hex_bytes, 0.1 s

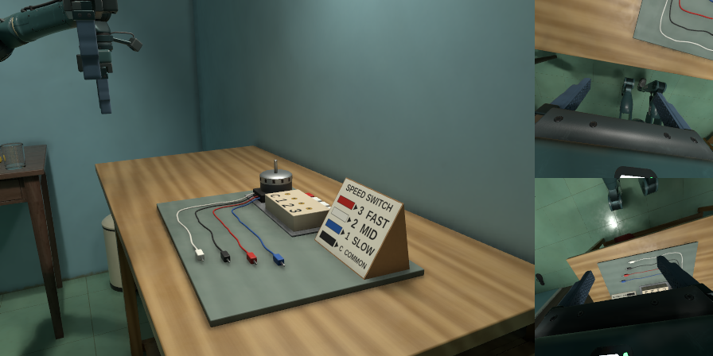R -253 11 643, 0 100 0, -37 0 93, 110. L -371 98 995, 0 100 0, 37 0 -93, 110. Base. Camera 354, -1 27 96, 100 3 0

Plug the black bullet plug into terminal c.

80080080080080080000080080080080080080000093685A802
